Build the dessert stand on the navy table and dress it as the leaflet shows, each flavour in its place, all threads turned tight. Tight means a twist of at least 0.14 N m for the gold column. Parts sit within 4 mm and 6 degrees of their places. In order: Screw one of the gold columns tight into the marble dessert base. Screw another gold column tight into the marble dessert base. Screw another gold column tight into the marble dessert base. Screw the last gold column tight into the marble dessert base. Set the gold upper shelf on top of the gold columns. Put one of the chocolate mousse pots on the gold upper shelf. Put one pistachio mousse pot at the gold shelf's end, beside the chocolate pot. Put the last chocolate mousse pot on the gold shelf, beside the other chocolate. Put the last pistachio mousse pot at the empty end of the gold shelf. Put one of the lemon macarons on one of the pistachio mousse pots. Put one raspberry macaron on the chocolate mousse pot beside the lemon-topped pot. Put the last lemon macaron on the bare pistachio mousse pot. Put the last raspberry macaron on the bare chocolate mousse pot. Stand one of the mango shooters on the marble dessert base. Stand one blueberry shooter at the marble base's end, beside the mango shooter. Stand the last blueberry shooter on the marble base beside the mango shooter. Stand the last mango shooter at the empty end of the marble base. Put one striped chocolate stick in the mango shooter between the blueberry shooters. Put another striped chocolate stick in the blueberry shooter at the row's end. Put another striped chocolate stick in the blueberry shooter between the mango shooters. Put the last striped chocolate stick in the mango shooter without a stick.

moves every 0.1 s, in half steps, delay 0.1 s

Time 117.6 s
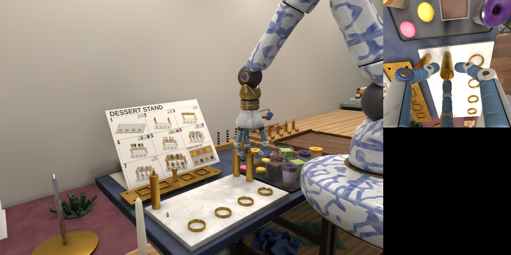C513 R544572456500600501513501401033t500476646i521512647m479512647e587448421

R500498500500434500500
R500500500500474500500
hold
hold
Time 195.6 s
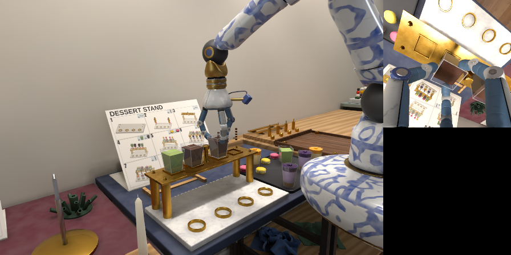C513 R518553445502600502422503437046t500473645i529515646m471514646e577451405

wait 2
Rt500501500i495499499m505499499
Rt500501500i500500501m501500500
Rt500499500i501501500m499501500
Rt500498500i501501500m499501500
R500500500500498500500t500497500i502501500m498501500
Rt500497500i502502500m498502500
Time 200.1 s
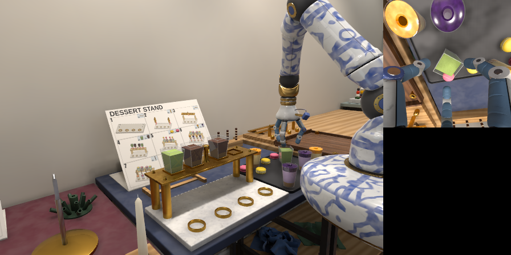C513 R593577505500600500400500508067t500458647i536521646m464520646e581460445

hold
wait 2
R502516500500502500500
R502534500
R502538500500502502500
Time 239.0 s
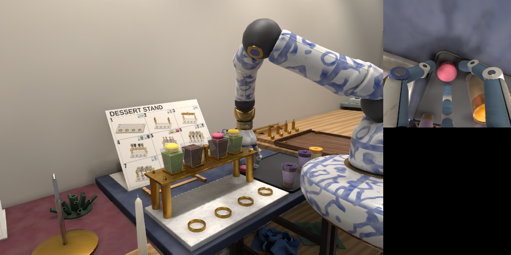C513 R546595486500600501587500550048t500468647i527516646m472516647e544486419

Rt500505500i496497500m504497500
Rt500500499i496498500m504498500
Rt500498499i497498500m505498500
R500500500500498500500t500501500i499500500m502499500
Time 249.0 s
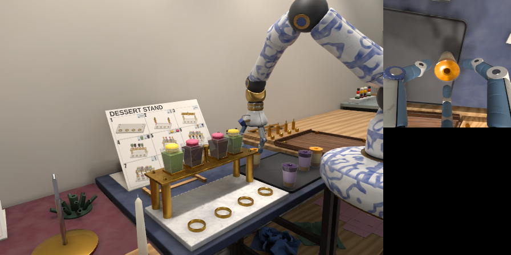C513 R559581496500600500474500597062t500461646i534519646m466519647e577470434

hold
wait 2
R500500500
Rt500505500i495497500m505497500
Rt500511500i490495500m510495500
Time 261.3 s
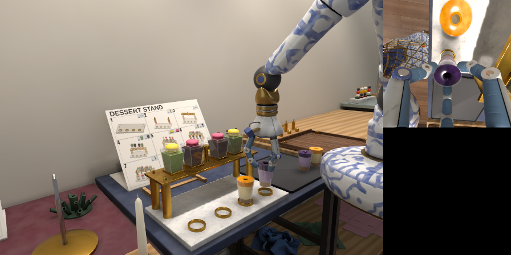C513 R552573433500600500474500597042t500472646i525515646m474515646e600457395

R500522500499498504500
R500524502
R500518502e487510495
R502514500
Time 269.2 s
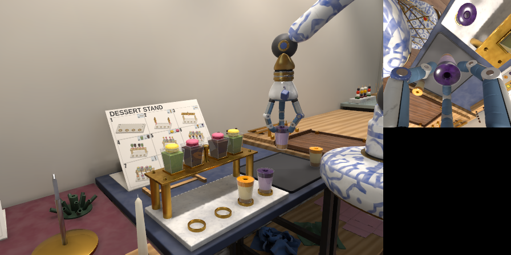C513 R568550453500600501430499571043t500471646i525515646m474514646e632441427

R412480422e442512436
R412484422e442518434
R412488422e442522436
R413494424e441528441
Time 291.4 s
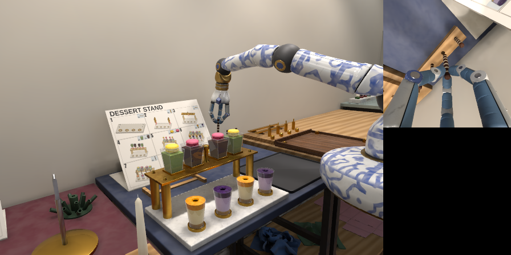C513 R529559551489599513427483566007t500488646i510506646m490506646e581496477

R504430411
R505440405
R504446401
R503450397
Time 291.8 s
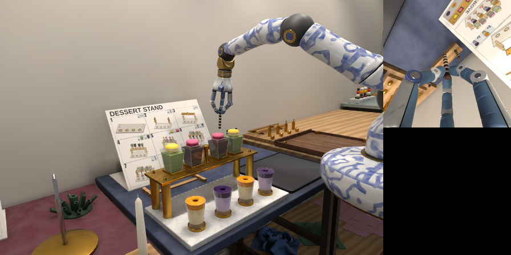C513 R530546533488598513427483566007t500488646i510506646m490506646e582476460

R505456397e520440418
R505460397
R503462395
R504464393
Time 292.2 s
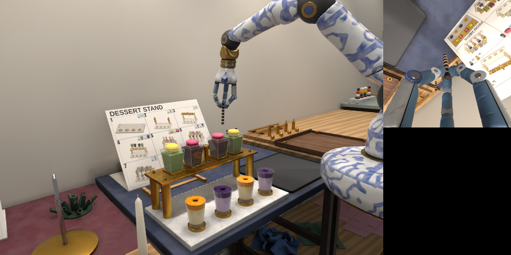C513 R530537511488598513427483566007t500488646i510506646m490506646e587462443

R504466393
R504468393
R504470391
R504474391
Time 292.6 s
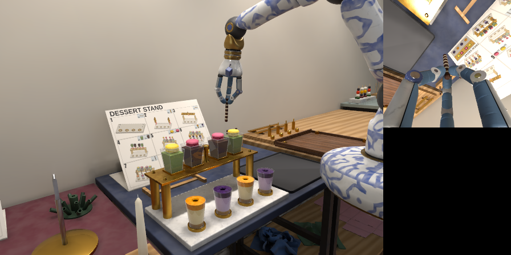C513 R532530489488598513427483566007t500488646i510506646m490506646e597453430

R502476391
R502478391
R504482389
R506488389e539486473
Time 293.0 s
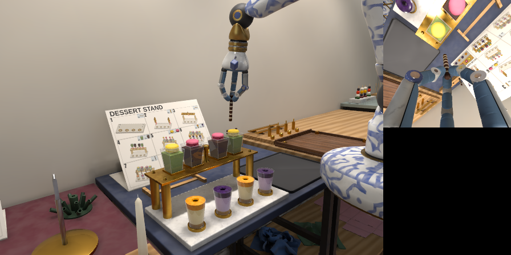C513 R532525463488598513427483566007t500488646i510506646m490506646e611446421

R506496389
R504504389
R504514391500500498500
R505530395
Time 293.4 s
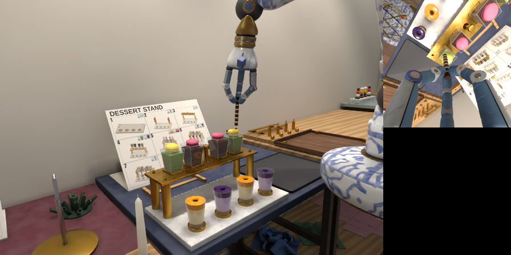C513 R533525443489599513427483566007t500488646i510506646m490506646e617444418

R503548405
R504566420
R503584436t500504498i496498498m504497498
R504590458
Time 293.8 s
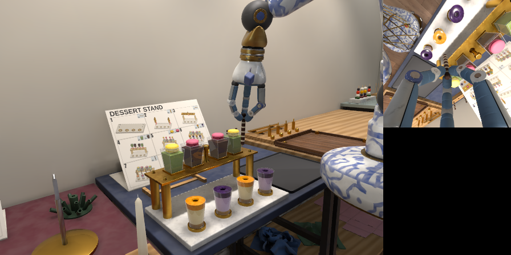C513 R534536424489599513427484566007t500488646i510506646m490506646e617445413

R502584479
R502566491
R502534500
R500510502
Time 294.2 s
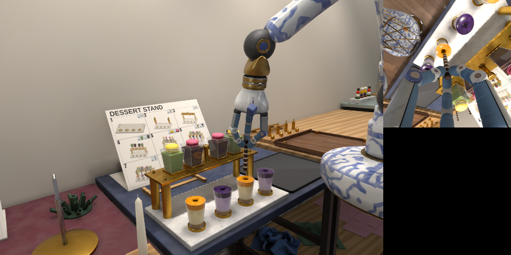C513 R534552419490599513427484566007t500488646i510506646m490506646e611448408

hold
hold
R498512500495500497500
R496526503493500493500
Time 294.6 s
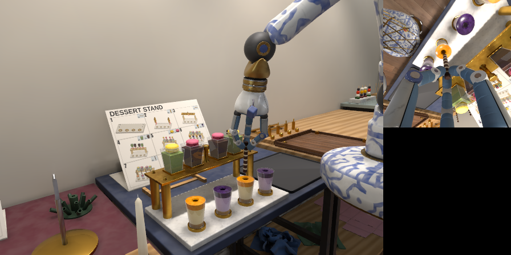C513 R534553419489599512427484566007t500488646i510506646m490506646e610448408

R496534503
R498534500e479512488
R500532500e483512487
R500530500e486510491
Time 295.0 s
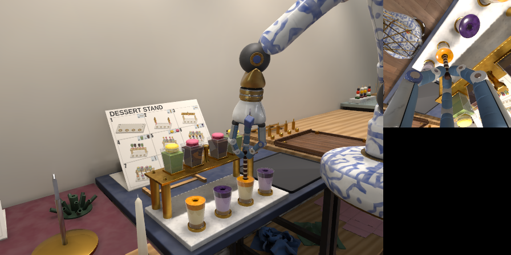C513 R534560420492599509426488566007t500488646i510506646m490506646e605451406

R500528502e487508495
R502522500
R502512500
hold
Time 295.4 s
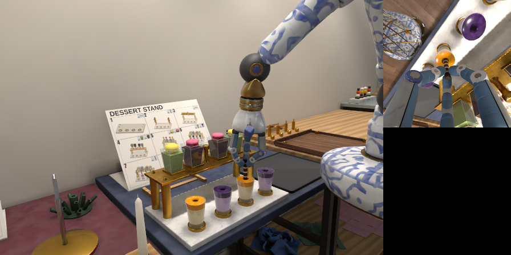C513 R534565420492599509426488566007t500488646i510506646m490506646e602453405

hold
hold
Rt500503499i497498499m503498499
Rt500501500i499499500m501499500
Rt500499500i501500500m499500500
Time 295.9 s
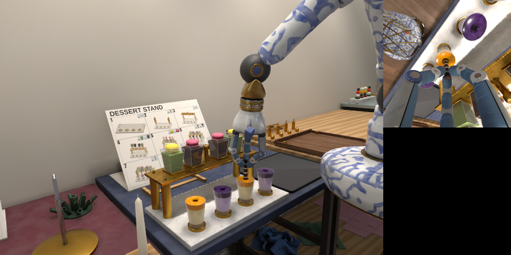C513 R534565420492599509426488566008t500488646i510506646m490506646e602453405

R500500500500498500500t500499500i501501500m499501500
Rt500498499i502501499m498501499
Rt500497500i502501500m498501500
Rt500494500i505503500m495503500
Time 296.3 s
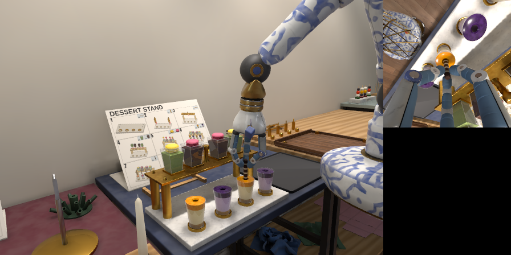C513 R534566420492599509426488566011t500487646i512507646m488507647e602453405

Rt500494500i505503500m494503500
Rt500495500i505503500m495503500
hold
R500494500
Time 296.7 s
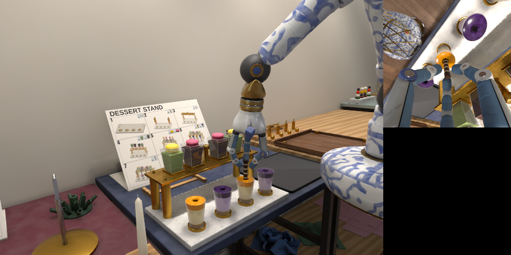C513 R534566420492599509426488566023t500480646i516509646m483509646e602453405

R499470504
R501444514
R506428538
R509428562
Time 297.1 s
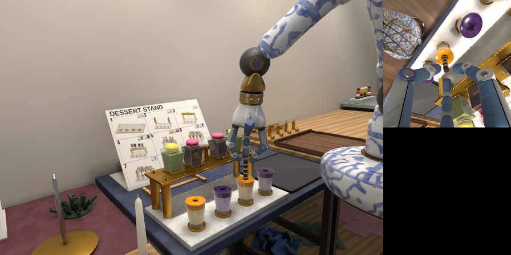C513 R534560421492599509426488566026t500479646i518510646m482510646e605451407

R511436583
R512446598
R514456607
R515466611502502500500
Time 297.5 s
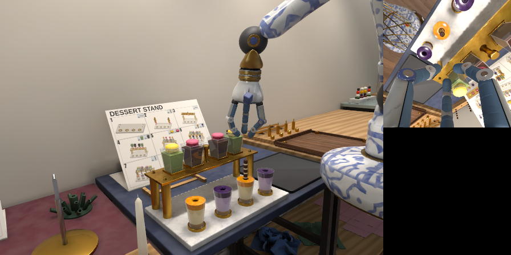C513 R536546437492599509426488566026t500479646i518510646m482510646e611447415

R515472611
R513476614
R513480614
R513484614502502500500e473510520
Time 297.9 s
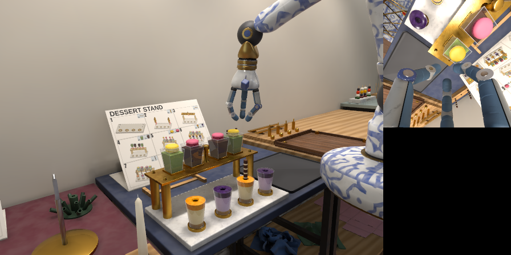C513 R539540460492599509426488566026t500479646i518510646m482510646e611446421

R515486613
R516486615504502501500
R516488615
R516490615
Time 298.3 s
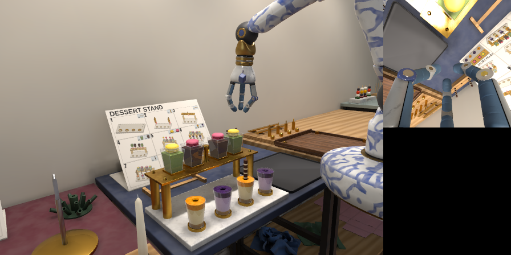C513 R542536484492599510427487567026t500479646i518510646m482510646e605449427

R514494616
R514496618502502502500
R516498615
R515500613
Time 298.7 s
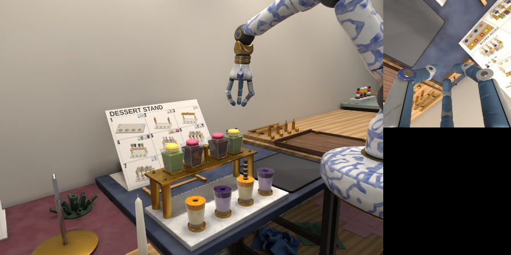C513 R545535509492599511427487567026t500479646i518510646m482510646e597454439

R516506615504502501500
R516512615
R515516613
R515524613e483568587
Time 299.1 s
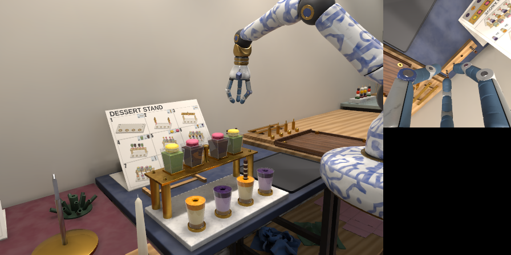C513 R548536533493599512428486568026t500479646i518510646m482510646e592463454

R513534612
R512544606
R512558598
R510572590504502501500
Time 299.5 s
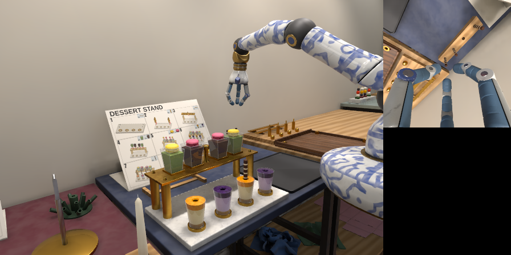C513 R551542556493599512428486568026t500479646i518510646m482510646e590480474

R507588572
R505598552
R503594532
R499580516
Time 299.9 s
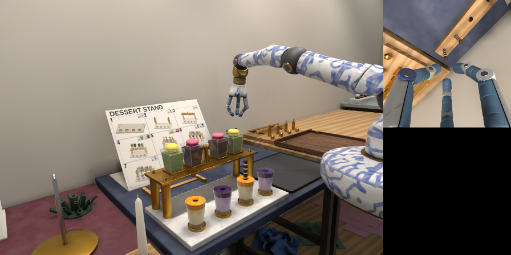C513 R554562572493599513429486569026t500479646i518510646m482510646e593503491

R497548505
hold
R500500500500500502500
hold
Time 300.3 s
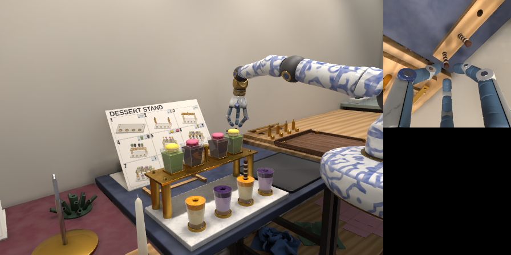C513 R554571573493599514429485569026t500479646i518510646m482510646e593505491

hold
R498516498
R497532496
R498536498
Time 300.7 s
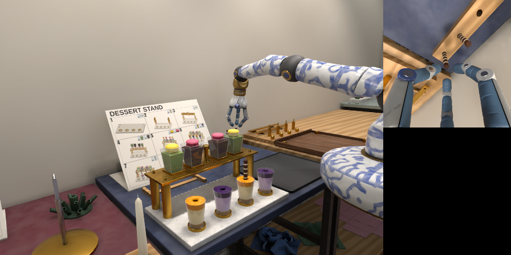C513 R553572573492599514429484569026t500479646i518510646m482510646e593505491

R498528498
R500516500
hold
hold
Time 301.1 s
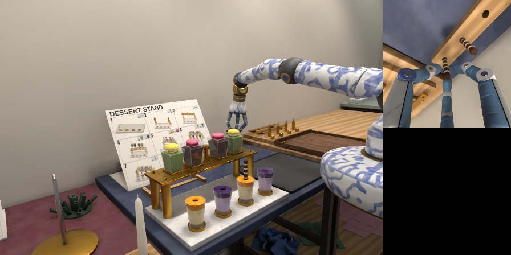C513 R553578573492599514429485568026t500479646i518510646m482510646e592507491

hold
R500500500502498500500t500504500i496498500m504498500
hold
Rm504498500
Rt500504500i496498500m504498500
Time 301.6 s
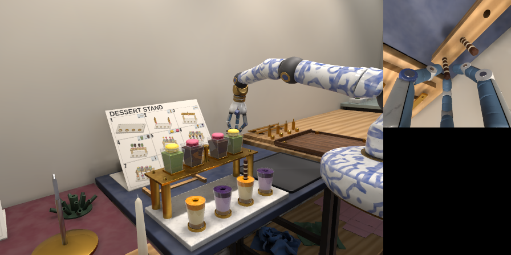C513 R553578573492599515428484568021t500482646i516509646m484509647e592507491

Rt500504500i496498500m504498500
Ri496498500m504498500
R500498500500498500500t500504500i496498500m505497500
Rt500504500i496498500
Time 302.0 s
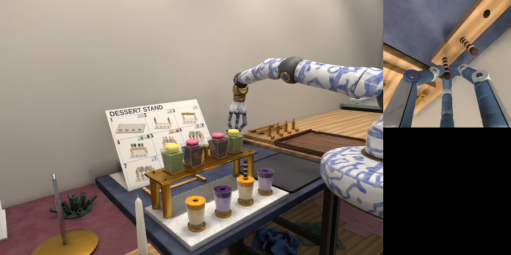C513 R553578573492599515428484568011t500486646i512507646m488507647e592507491

Rt500501499i498498498m503498498
Rt500503498i495497496m505497496
hold
Ri496498498
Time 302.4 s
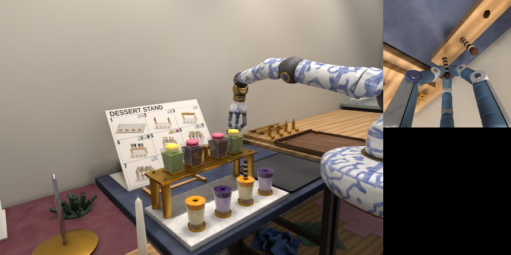C513 R553578573492599515428484567008t500487646i511506646m490506646e592507491

R500496500m504498498
R500470500
R500440498
R500414488
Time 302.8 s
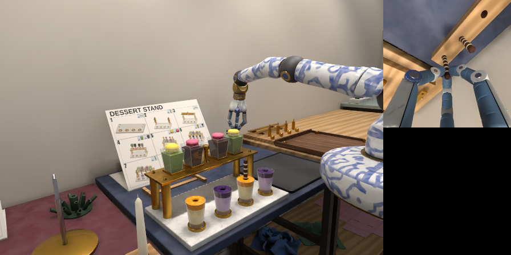C513 R553574573492599515428484567008t500488646i510506646m490506646e592506491

R501402473
R500404451e485414448
R500414433
R499424416
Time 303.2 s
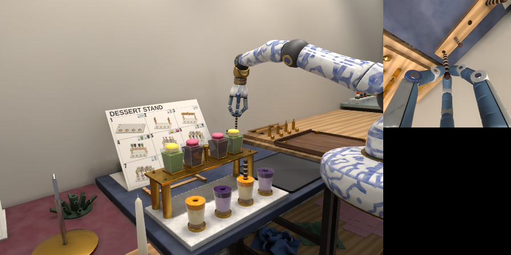C513 R553553564491598515428483567008t500488646i510506646m490506646e590487480

R499434408
R500446402
R499452398
R499458394
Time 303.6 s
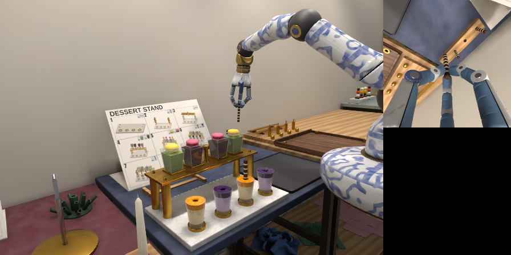C513 R553542547491598515428483567008t500488646i510506646m490506646e590472466

R498464392
R500468392
R500470392e532450420
R500472390
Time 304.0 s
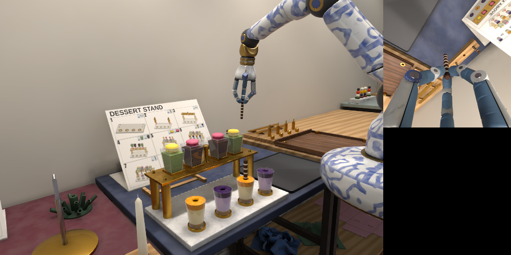C513 R553535525491598515428483567008t500488646i510506646m490506646e596458448

R497476388
R500478390
R498480390
R497482388
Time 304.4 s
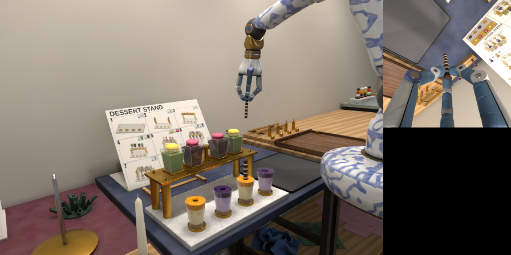C513 R553530502491598515428483567008t500488646i510506646m490506646e607448433

R499484388
R499488388
R500492390m503497498
R497496388
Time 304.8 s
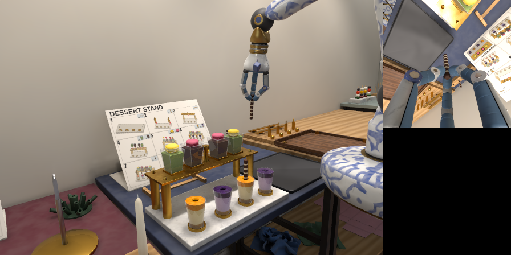C513 R553527479491598515428483567008t500488646i510506646m490506646e622443427

R497502388
R499510388
R500520392
R499534398
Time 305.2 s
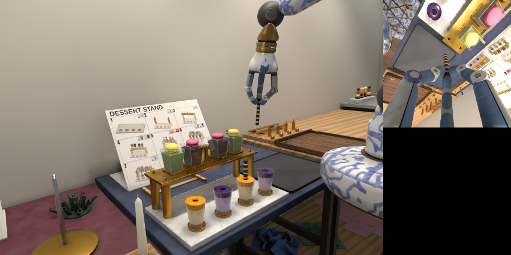C513 R552528455491598515428483567008t500488646i510506646m490505646e632441427

R499548404
R500566420
R500580439
R499582464
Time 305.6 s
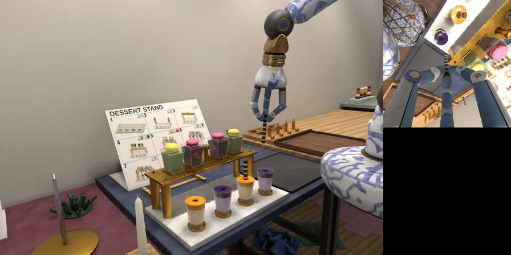C513 R552540437491599515428484567008t500488646i510506646m490505646e631441424

R501572484
R501544496
hold
hold
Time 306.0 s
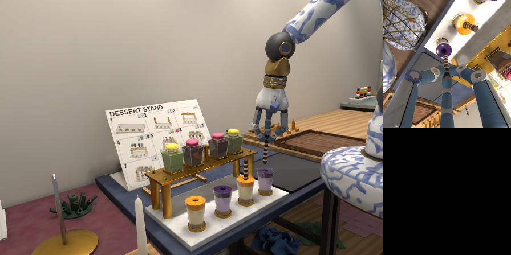C513 R552552433491599514428484567008t500488646i510506646m490505646e623443420

hold
R498508502496500499500
R498514502493500495500
R496516503491500496500
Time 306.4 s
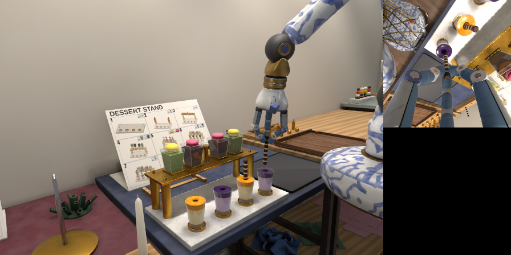C513 R552553433492599512427486567008t500488646i510506646m490505646e623443420

R496518501493500495500t500504498m503499499e477506488
R500526502495500497500e474508485
R500532500
R500532500
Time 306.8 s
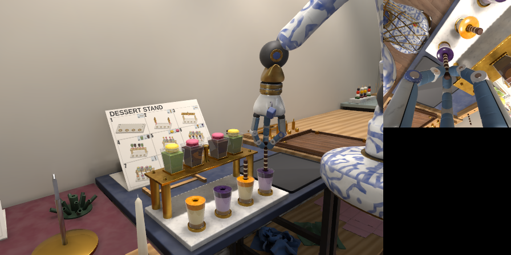C513 R552558433495600508427491568008t500488646i510506646m490506646e618444418

R502532500
R502528500
R500522502
hold
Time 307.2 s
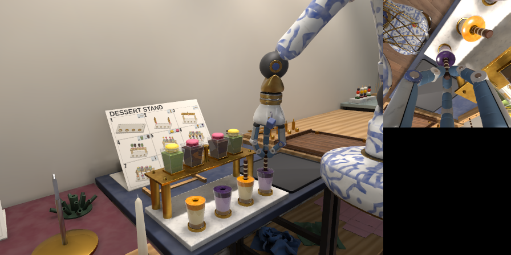C513 R552565433495600508427491568008t500488646i510506646m490506646e613446416

R500504500
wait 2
Rt500503499i498499499
Rt500501500i499500500m501499500
Rt500499500i501500500m499500500
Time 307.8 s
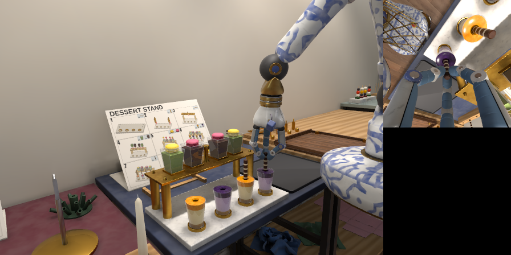C513 R552566433495600508427491568008t500488646i510506646m490506646e612446416

Rt500498500i501500500m499501500
R500498500500498500500t500498500i502501500m498501500
Rt500497500i502501500m498502500
Rt500494500i505503500m494504500
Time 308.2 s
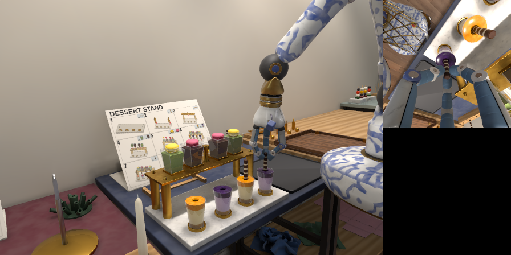C513 R552566433495600508427491567011t500486646i512507646m489507647e612446416

Ri505503500m494503500
Rt500496500i505503500
Rm497501500
R500496500
